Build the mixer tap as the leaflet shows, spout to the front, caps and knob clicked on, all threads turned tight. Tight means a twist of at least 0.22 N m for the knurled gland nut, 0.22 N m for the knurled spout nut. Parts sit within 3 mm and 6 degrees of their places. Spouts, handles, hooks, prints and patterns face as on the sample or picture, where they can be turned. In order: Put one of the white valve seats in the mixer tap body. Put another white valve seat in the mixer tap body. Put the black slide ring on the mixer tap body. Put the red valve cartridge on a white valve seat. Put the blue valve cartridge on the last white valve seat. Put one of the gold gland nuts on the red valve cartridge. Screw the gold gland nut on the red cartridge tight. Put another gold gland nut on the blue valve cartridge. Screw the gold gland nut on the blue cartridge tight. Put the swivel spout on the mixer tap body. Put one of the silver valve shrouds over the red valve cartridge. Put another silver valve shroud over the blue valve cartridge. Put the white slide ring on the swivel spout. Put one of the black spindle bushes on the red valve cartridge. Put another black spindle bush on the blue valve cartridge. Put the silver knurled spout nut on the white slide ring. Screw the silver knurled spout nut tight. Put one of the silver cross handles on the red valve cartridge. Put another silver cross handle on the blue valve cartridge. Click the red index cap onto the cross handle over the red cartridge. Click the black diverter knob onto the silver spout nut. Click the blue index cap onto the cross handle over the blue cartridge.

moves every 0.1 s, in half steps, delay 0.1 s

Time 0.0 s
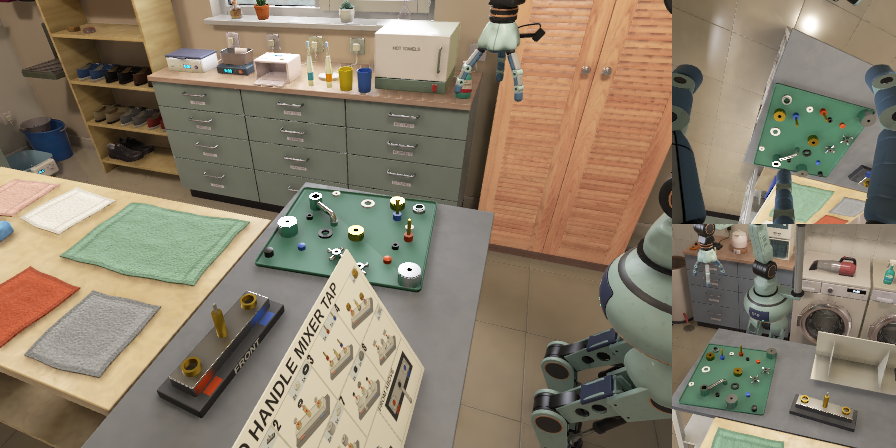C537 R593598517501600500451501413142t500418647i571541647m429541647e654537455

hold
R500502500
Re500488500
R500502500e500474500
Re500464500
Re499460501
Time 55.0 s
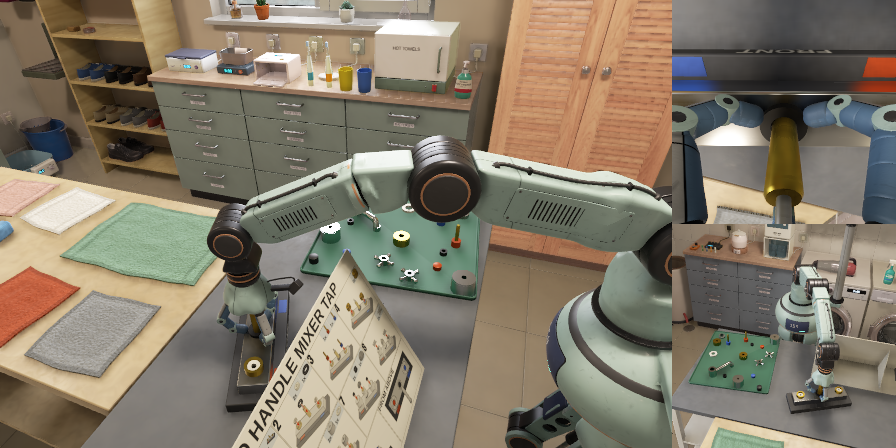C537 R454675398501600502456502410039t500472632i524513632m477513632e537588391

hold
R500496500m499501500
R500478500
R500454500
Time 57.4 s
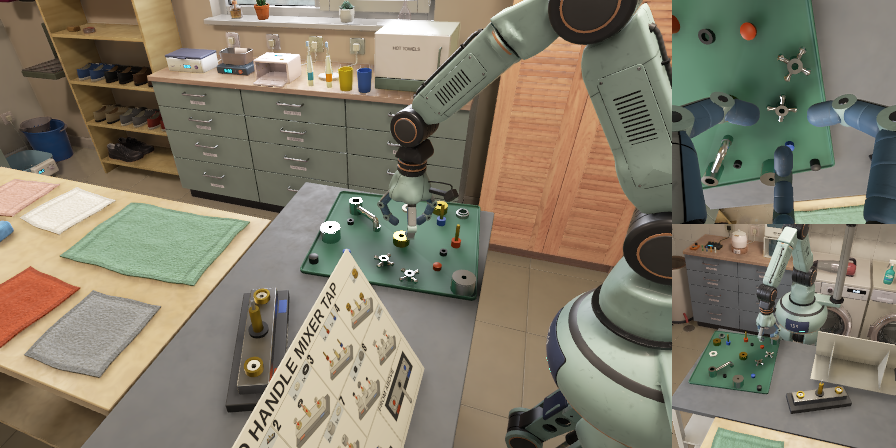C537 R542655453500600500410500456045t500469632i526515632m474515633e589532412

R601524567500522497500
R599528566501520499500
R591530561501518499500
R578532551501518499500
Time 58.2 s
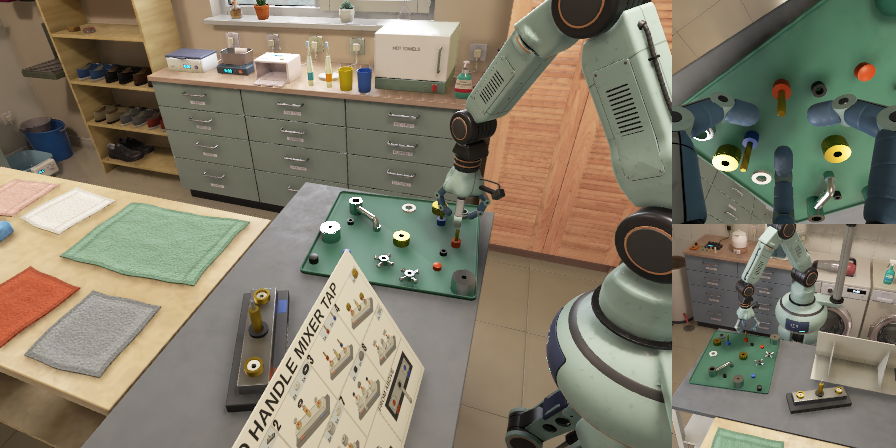C537 R571666472500600500402500480045t500469632i526515632m474515633e596535426

hold
hold
R499508501t500504501i495497501m506497500
R499516501t500510501i490494501m511494500
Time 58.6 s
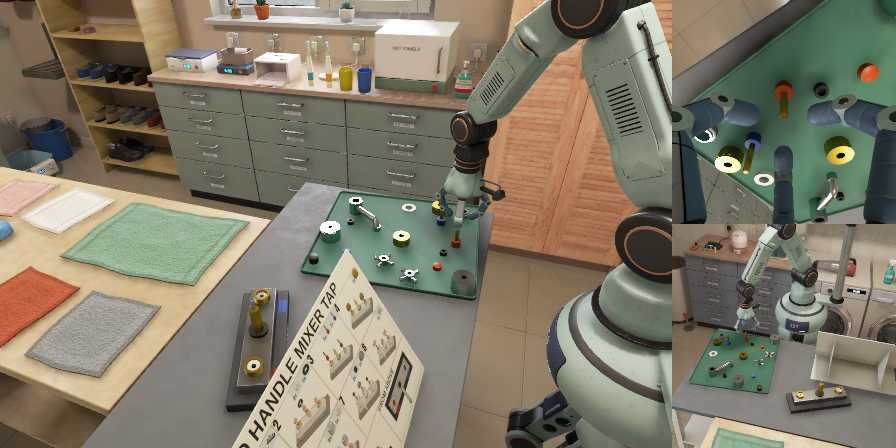C537 R572667472500600500402500481043t500470632i525515632m474514633e596535426

R500520500t500511500m510495500
R500520500t500503498i498499498m503499498
R500520500t500506496i492496494m508496494
R500522500t500501500i498499500m501499500
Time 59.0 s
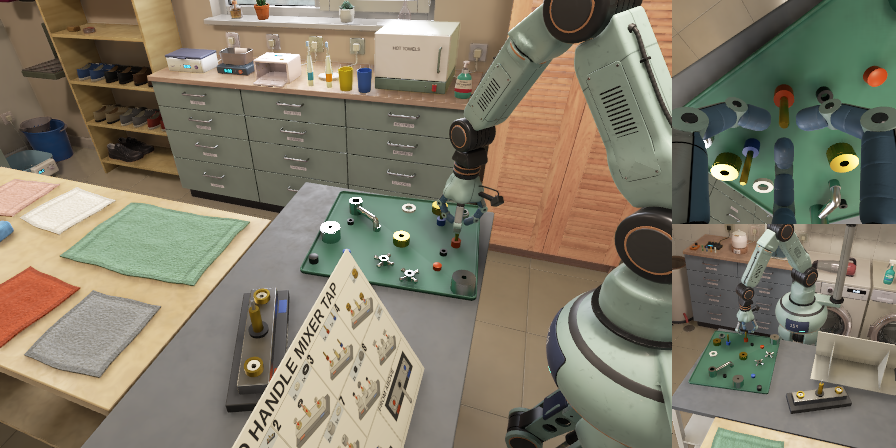C537 R571671472500600500402500480026t500478632i518510632m483510632e594537428

R500522500t500502502
R500520500t500499501i500500501m500500501
R500518500t500506497i491495495m509495495
R500514500t500501500i501500500m500500501
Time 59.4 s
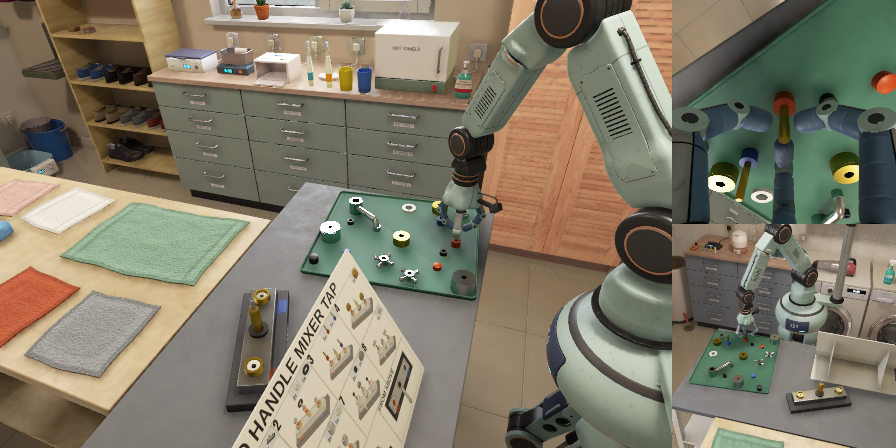C537 R572676472500600500402500481017t500482631i513508631m487508631e592540432

R500508500
Ri505503503m495503503
hold
hold
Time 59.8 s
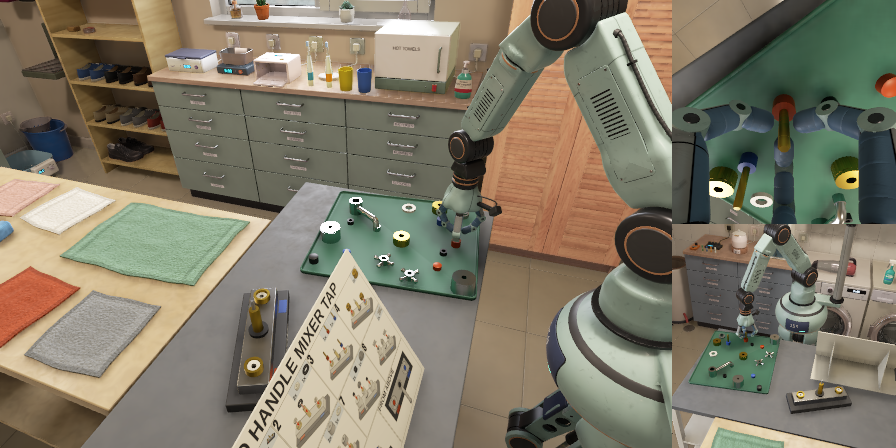C537 R571677472500600500402500481020t500482632i516509632m485509632e592541432

Rt500505500i496498500m504498500
hold
Rt500505500
Rt500504500i496498500m504497500
Rt500504500i496498500m504497500
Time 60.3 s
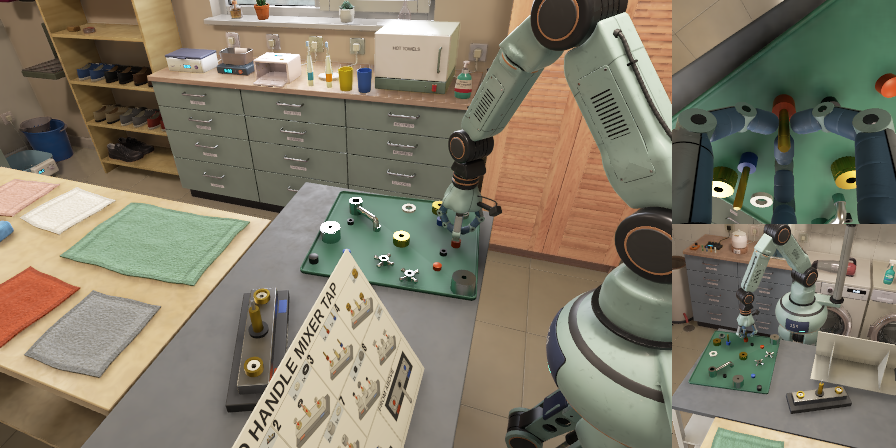C537 R571677472500600500402500480011t500487632i512507632m488507632e592540432

Rt500504500i496498500m504497500
Rt500499500i500499500m501500500
Rt500504496i493496494m507496494
Rt500510492i487492488m514492487
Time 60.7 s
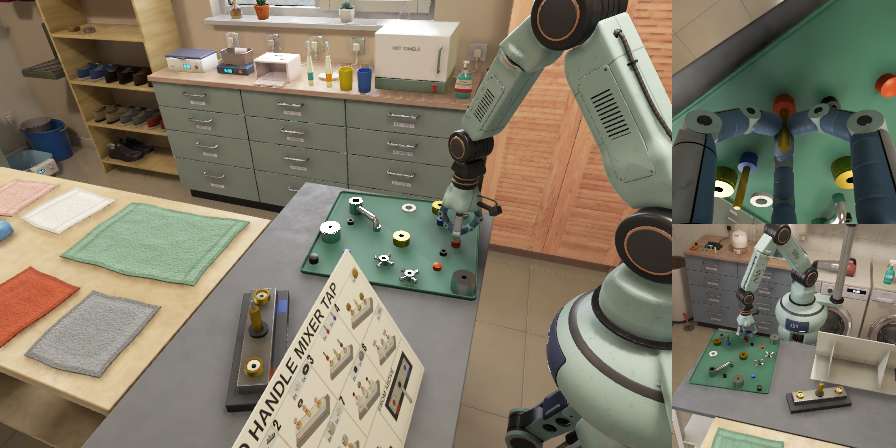C537 R571677472500600500402500480007t500488633i510506633m490505633e592540432

Rt500514490i482490484m518490483
R496490499m517490485
R490472496500498500500
R467456489500494500500
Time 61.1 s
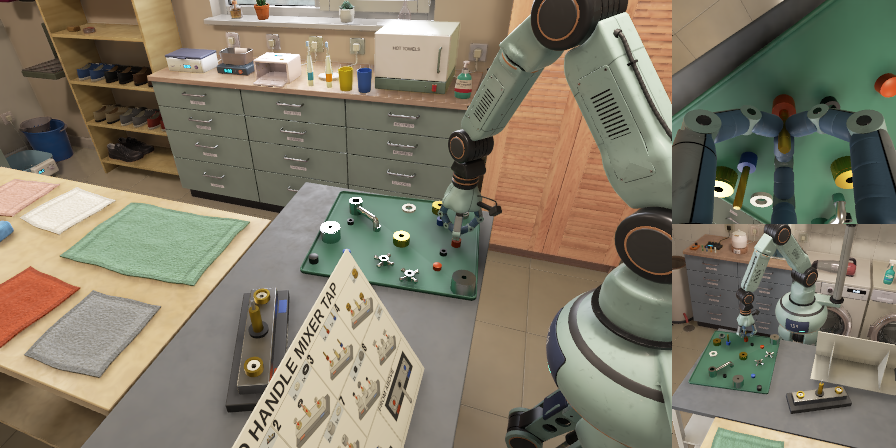C537 R571676472500600500402500480004t500490631i509505631m491505632e592540432

R432450479500490500500
R408452471500486500500
R395458461500484500500
R392462456500482500500
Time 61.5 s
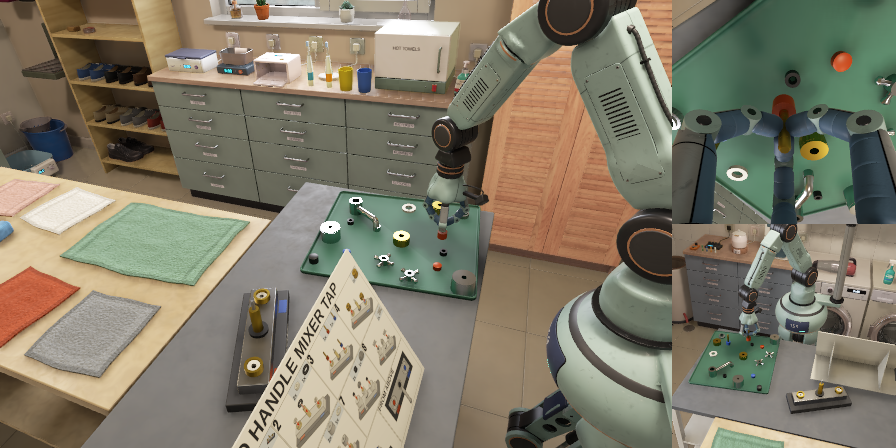C537 R558666468500600500404500474004t500490631i509505631m491505632e590536424

R393466451499480501500
R396470448499478501500
R395472446499478501500
R397474441499478501500
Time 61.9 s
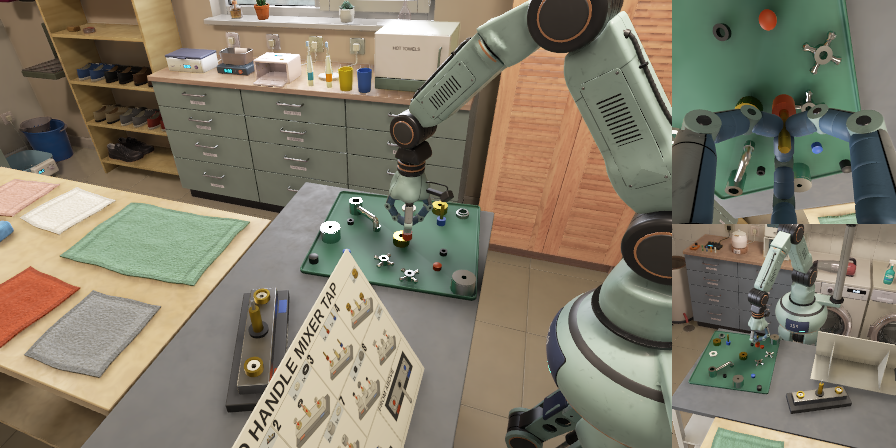C537 R532658457501600501410501457004t500490631i509505631m491505632e580538415

R399476436499476501500
R403478431499476501500
R406478428499476501500
R407480424499476501500
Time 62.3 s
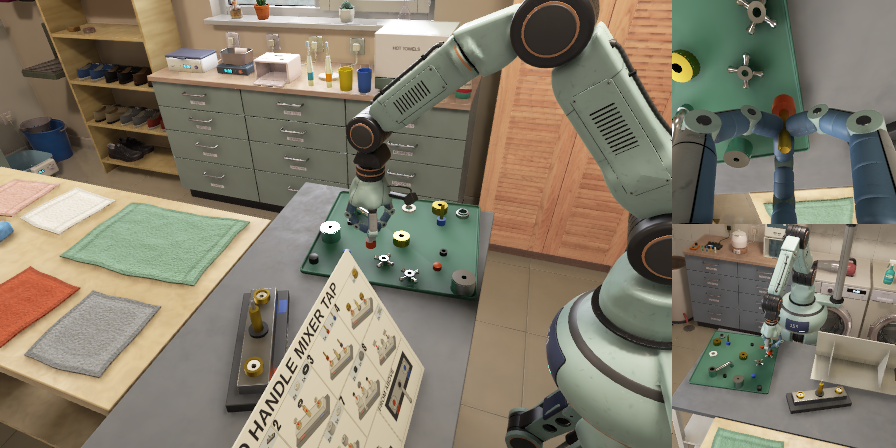C537 R510652443501600500418501442004t500490631i509505631m491505632e572541409

R410482421499476501500
R414484416499476501500
R418488415500476500500
R421490409500476500500
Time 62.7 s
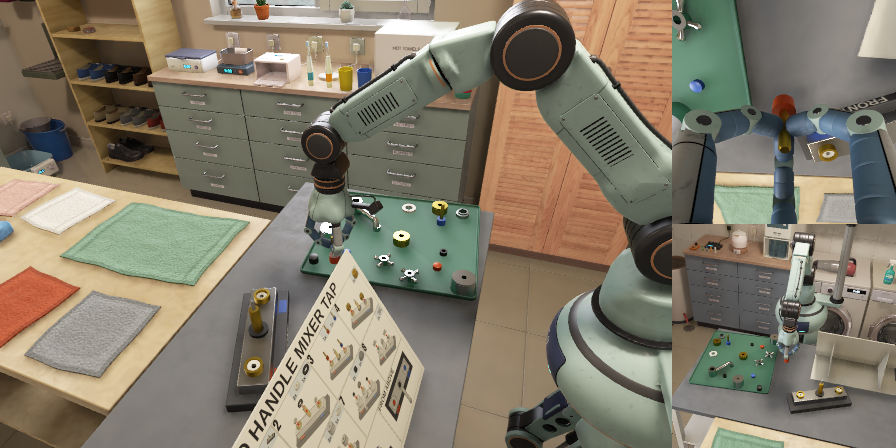C537 R490648425501600500431501428004t500490631i509505631m491505632e562548402

R423492406499476501500
R427494404499476501500
R431498400499478501500
R436504398499478501500
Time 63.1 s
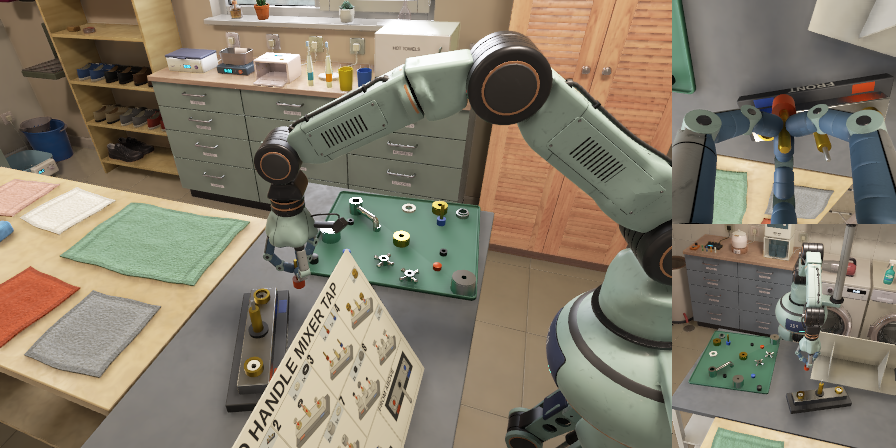C537 R473647404501600500445501417004t500490631i509505631m491505632e552557393

R438510395499478501500
R446520402499480501500
R456530414499482501500
R469536436499484501500
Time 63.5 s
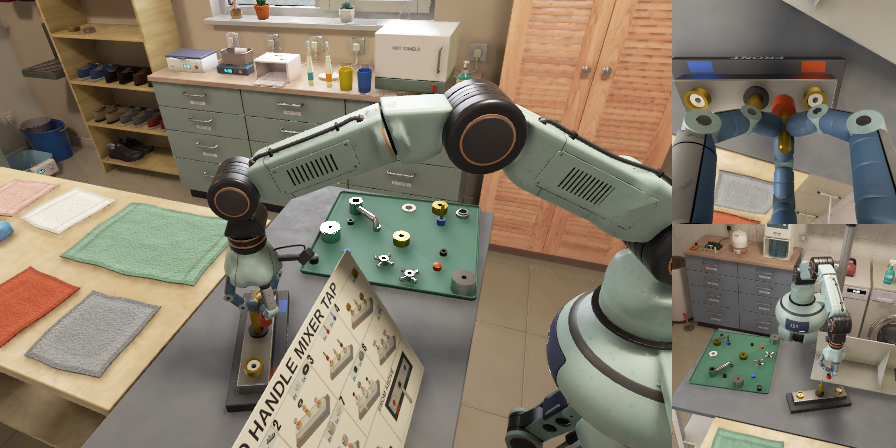C537 R460650382501600500459501409004t500490631i509505631m491505632e543571383

R483536463499486501500
R492528485499490501500
hold
R500502500
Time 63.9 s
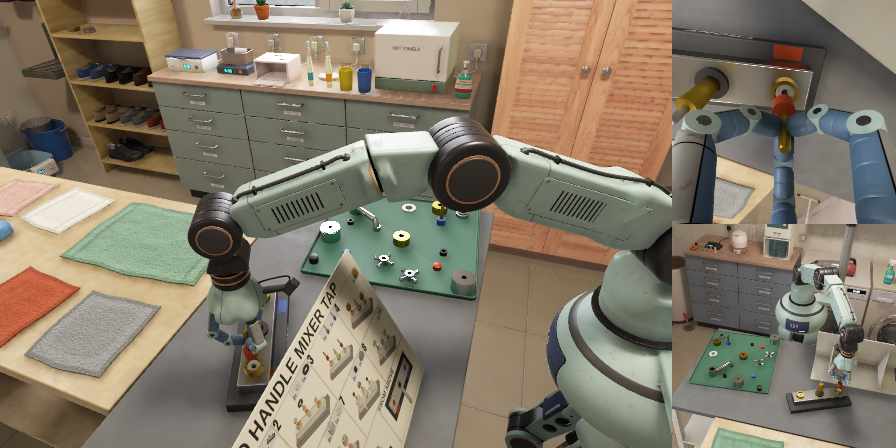C537 R456657375500600500467500406004t500490631i509505631m491505632e540576380

hold
hold
R501508501
R501516501
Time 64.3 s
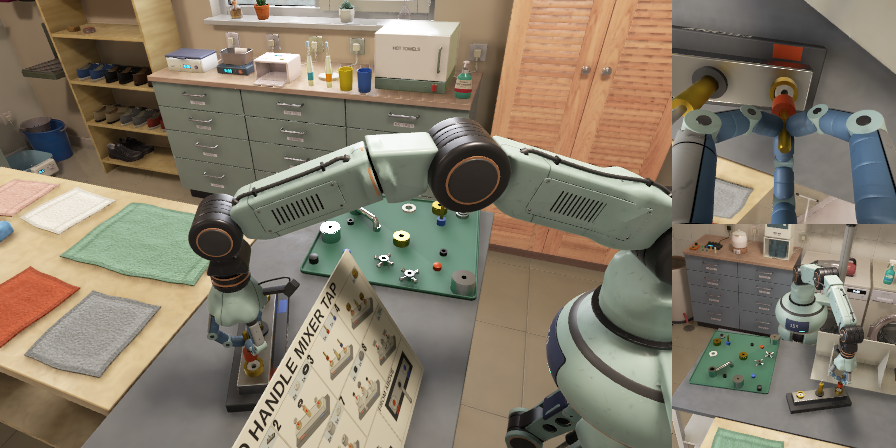C537 R456657375500600500467500406004t500490631i509505631m491505632e540576380

R501520501
R500520500500500503500
R501522499
R501522499
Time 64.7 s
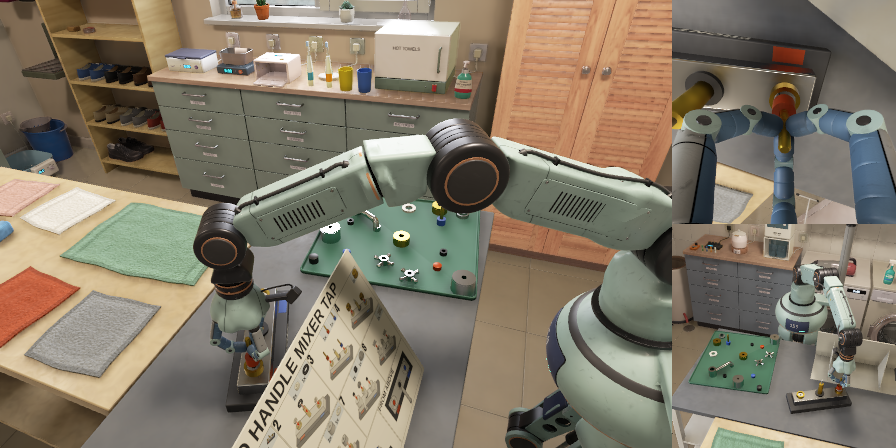C537 R456662375499600500467499406004t500490631i509505631m491505632e540577380

R500520500
R500518500
R500516500
hold
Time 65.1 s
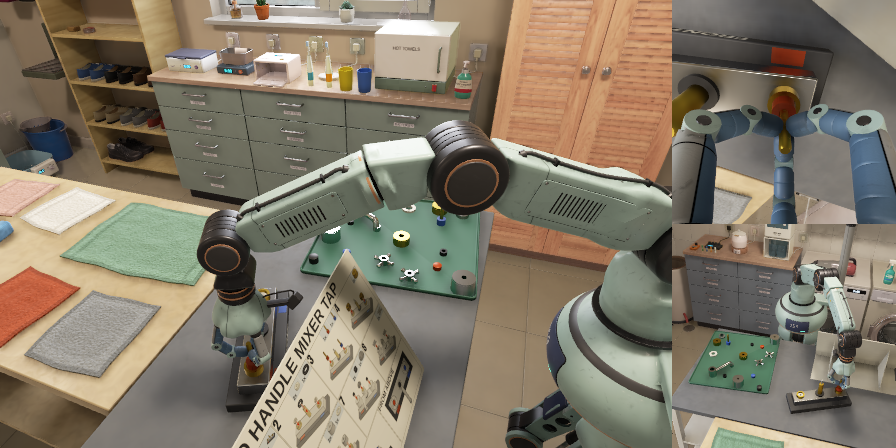C537 R456664375498600500467499406004t500490631i509506631m491505632e540577380

hold
Rt500506496i491494493m509494493
R501512501t500501500i499500500m501500500
Rt500498500i502501500m498501500
Rt500495500i504502500m497502500
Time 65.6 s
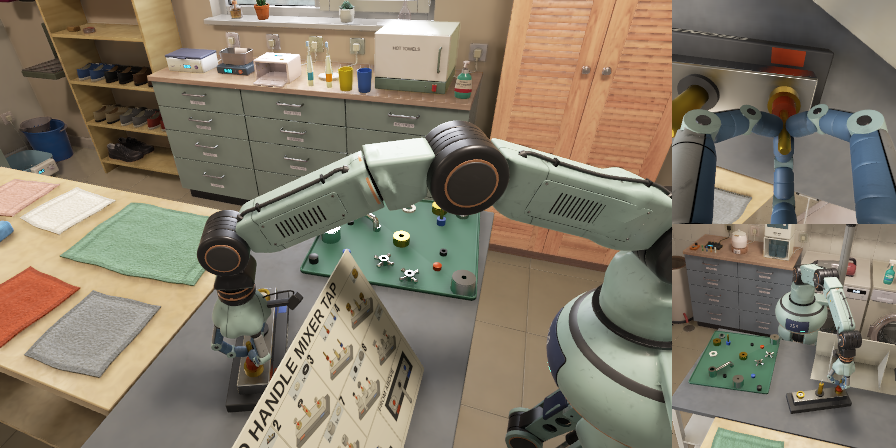C537 R456664375499600500467499406005t500490631i509506631m491505631e540578380

R500506500t500493500i506503500m494503500
Rt500494501i506503501m494504500
Ri503502501m496503501
Rm498501501
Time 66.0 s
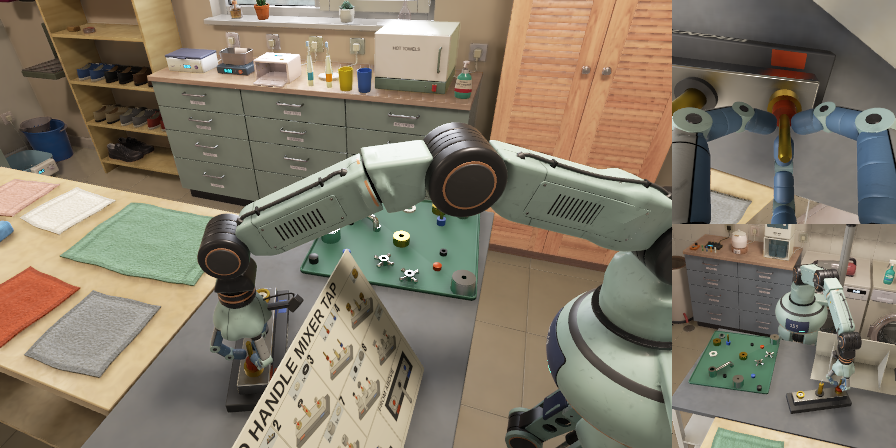C537 R456665375499600500467499406017t500483631i514509631m486508632e540578380

Ri500500501m500500501
hold
R500486500
R500464500
R500440500
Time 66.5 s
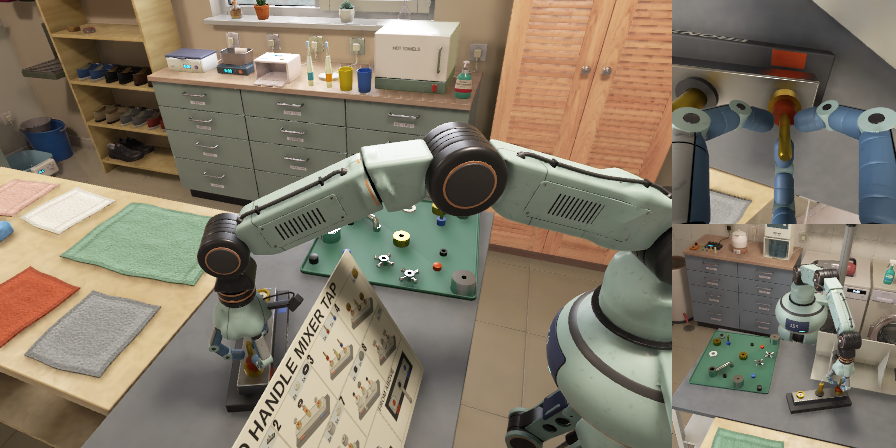C537 R456663375499600500467499406020t500482632i516509633m484509633e540576380

R501422501
R509424519500502500500
R528448550499508499500
R546470580499514499500
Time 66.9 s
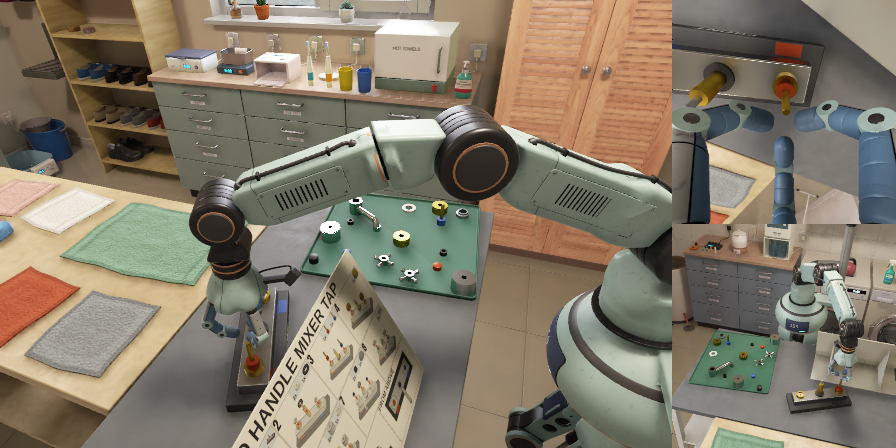C537 R457649377499600500466499406020t500482632i516509633m484509633e543571381

R560484598501518499500
R568492607501520499500
R570496607500520500500
R572500606501522499500
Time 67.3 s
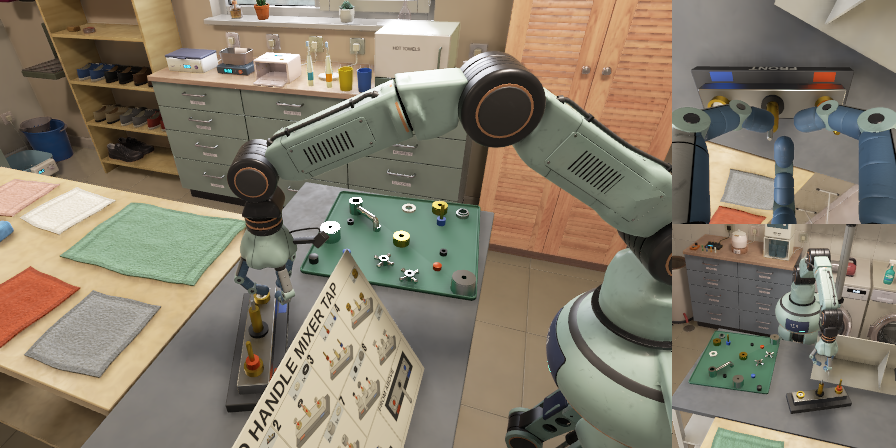C537 R470645397499600499455499411020t500482632i516509633m484509633e553556391

R575504605501524499500
R576506604501524499500
R577508602501524499500
R579510601501526499500
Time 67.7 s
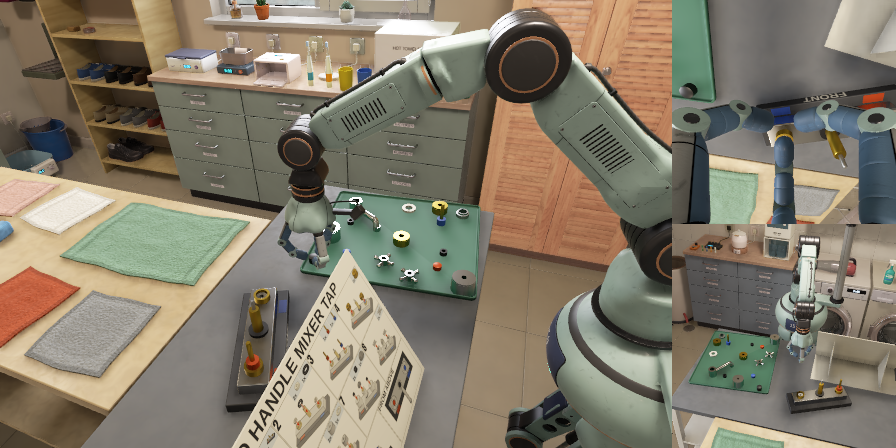C537 R489646423499600500438499422020t500482632i516509633m484509633e565545403

R580510599501526499500
R583512597501526499500
R584514595501526499500
R587516595501526499500
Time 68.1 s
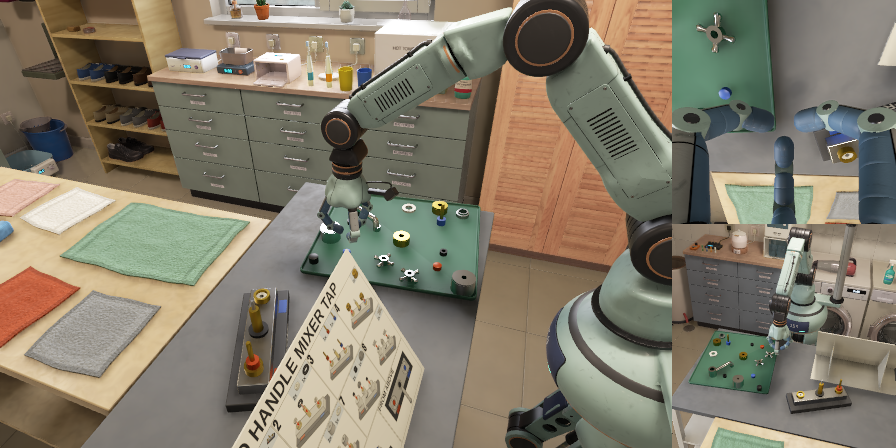C537 R505648441499600500425499434020t500482632i515509633m484509633e572541409

R588516593500528500500
R591516590499528499500
R591518590501526499500
R592520586501524499500
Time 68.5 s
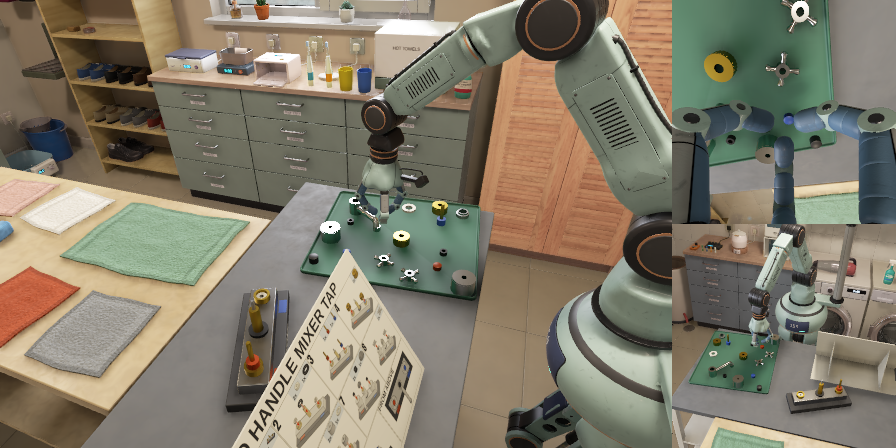C537 R525651462499600499413499451020t500482632i515509633m484509633e580539418

R592522583501524499500
R593524582501524499500
R595528580501522499500
R593530576501520499500
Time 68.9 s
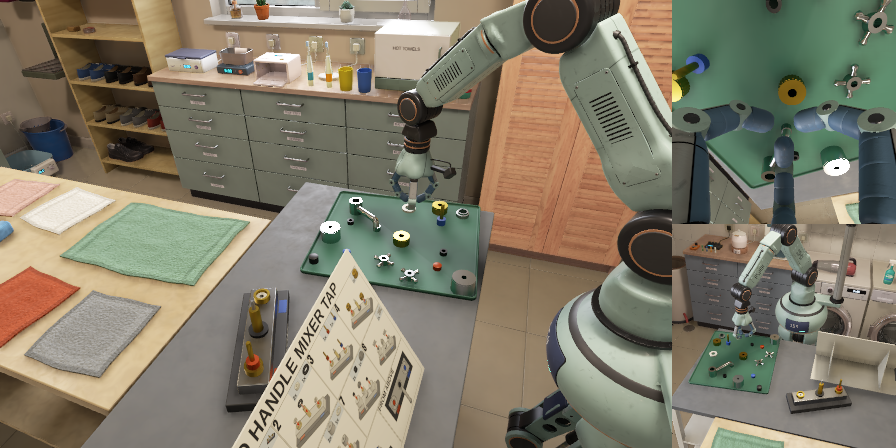C537 R545656480499600499405499468020t500482632i515509633m484509633e587540427

R586532569501520499500
R569534555501518499500
R546532533501516499500
R522524517501512499500
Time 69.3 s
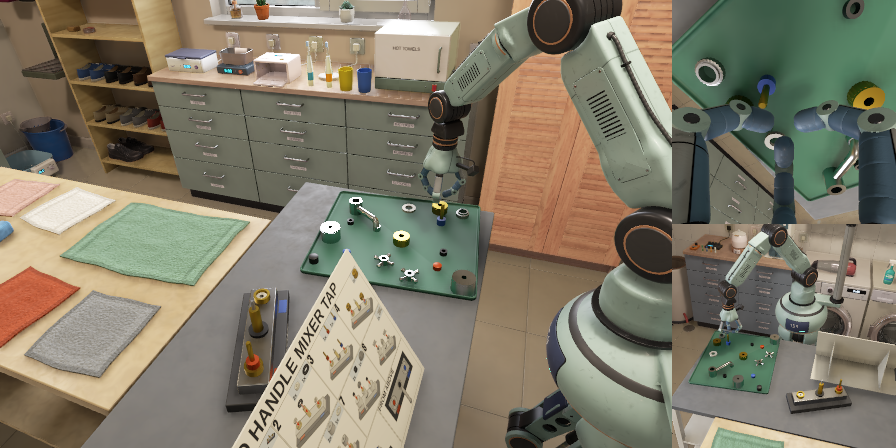C537 R565664496499600499401499483020t500482632i515509633m484509633e593544438

R507510507501506499500
hold
hold
hold
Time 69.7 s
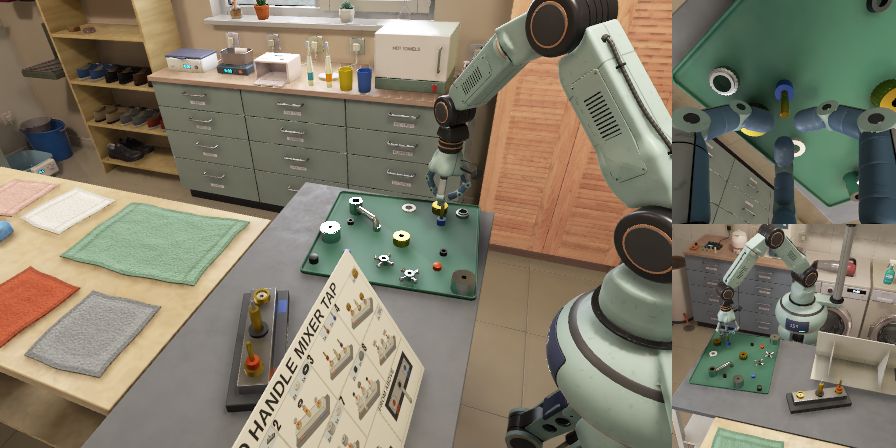C537 R567666497500600500401500487020t500482632i515509633m484509633e593545439

R499514499
R500530497
R500540500
R500542500
